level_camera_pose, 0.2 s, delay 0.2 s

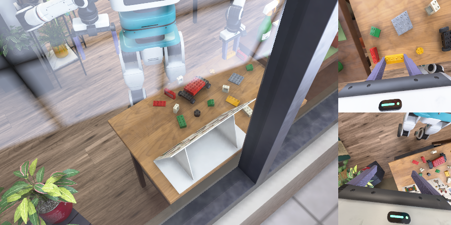R -321 842 930, 0 100 0, 98 0 17, 128. L 267 1147 1221, 0 100 -1, -82 0 -57, 63. Base. Camera 1215, -4 81 59, 100 5 0
R420711482500600500598500517128 L567787555500600499418500443063 B500500500

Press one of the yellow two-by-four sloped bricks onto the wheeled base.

L551781539500600500400500495053
